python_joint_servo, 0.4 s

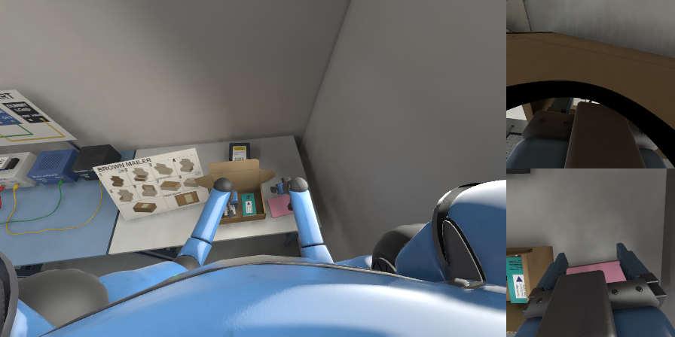R joints 0 -8 100 4 -67 -8, 483 -202 66, 43 6 -90, 13 -99 0, 94. L joints -22 4 83 0 -88 23, 431 72 21, 0 0 -100, 0 -100 0, 57. Torso joints 830. Base. Camera 98 -8 901, 52 -6 -85, -12 -99 0
right.servo_j([-0.002, -0.137, 1.751, 0.063, -1.165, -0.139])
right.gripper.move(0.094)
left.servo_j([-0.388, 0.073, 1.455, -0.001, -1.528, 0.393])
left.gripper.move(0.057)
torso.move(0.830)
base.move(0.000, 0.000, 0.000)

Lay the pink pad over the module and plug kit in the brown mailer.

right.servo_j([-0.006, -0.136, 1.727, 0.062, -1.141, -0.137])
left.servo_j([-0.388, 0.066, 1.495, -0.001, -1.557, 0.393])
left.gripper.move(0.068)
